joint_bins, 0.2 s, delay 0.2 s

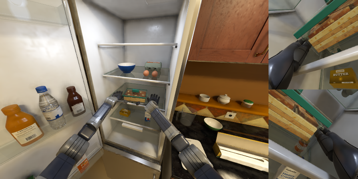R joints 4 62 -43 50 -13 -56 57, 789 -130 368, 47 -12 -87, 84 -25 49, 34, tips 64 99 76, 27 144 97, 5 153 102, -18 145 97, -40 123 85. L joints 9 69 -42 35 19 -31 24, 839 160 367, 48 -4 -87, -87 1 -48, 34, tips 64 -99 76, 26 -144 97, 5 -153 102, -18 -145 98, -40 -123 85. Torso joints 681. Base. Head 2 26. Camera 130 3 845, 90 3 -44, 3 -100 0

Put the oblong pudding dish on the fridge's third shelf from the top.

135 117 121 153 126 114 129 105 128 128 128 128 128 128 128 128 128 128 128 128 128 128 128 141 113 126 160 120 114 133 104 126 126 127 128 128 128 128 128 128 128 128 128 128 128 128 130 128 128 128 128 128
